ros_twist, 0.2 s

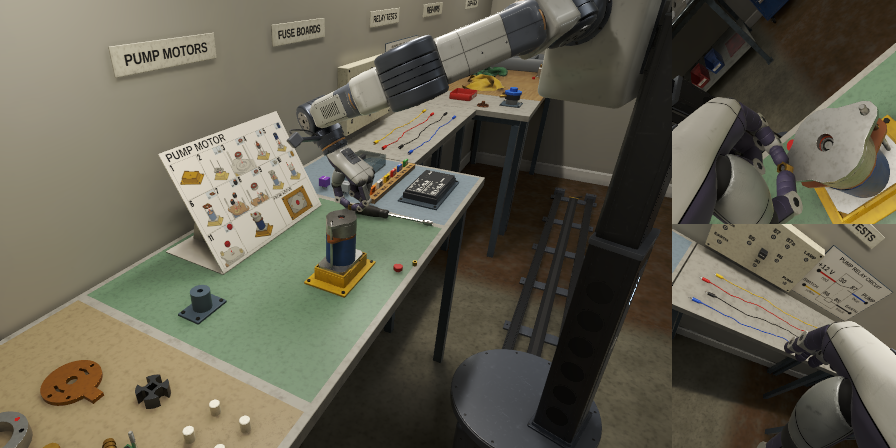R 305 -470 496, 0 0 -100, 100 0 0, 96, tips 15 -12 123, 21 106 124, 4 106 125, -13 107 122, -28 104 102. L 339 473 145, -1 0 -100, 99 14 -1, 0, tips 18 -35 106, 19 -56 108, 7 -45 63, -10 -42 56, -22 -42 51. Camera -264 1165 608, 60 -64 -48, -73 -69 0

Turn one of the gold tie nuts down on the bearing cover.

right_twist: {linear: {x: 0.000, y: 0.000, z: 0.000}, angular: {x: 0.00, y: 0.00, z: 0.00}}
right_gripper: {position: 0.096}
right_thumb: {thumb_x: 0.000, thumb_y: 0.000, thumb_z: 0.000}
right_index: {index_x: 0.000, index_y: 0.000, index_z: 0.000}
right_middle: {middle_x: 0.000, middle_y: 0.000, middle_z: 0.000}
right_ring: {ring_x: 0.000, ring_y: 0.000, ring_z: 0.000}
right_little: {little_x: 0.000, little_y: 0.000, little_z: 0.000}
left_twist: {linear: {x: 0.000, y: 0.000, z: 0.000}, angular: {x: 0.00, y: 0.00, z: 0.00}}
left_gripper: {position: 0.000}
left_thumb: {thumb_x: -0.004, thumb_y: 0.064, thumb_z: 0.037}
left_index: {index_x: -0.014, index_y: -0.059, index_z: 0.043}
left_middle: {middle_x: 0.000, middle_y: 0.000, middle_z: 0.000}
left_ring: {ring_x: 0.003, ring_y: -0.008, ring_z: -0.003}
left_little: {little_x: 0.000, little_y: 0.000, little_z: 0.000}
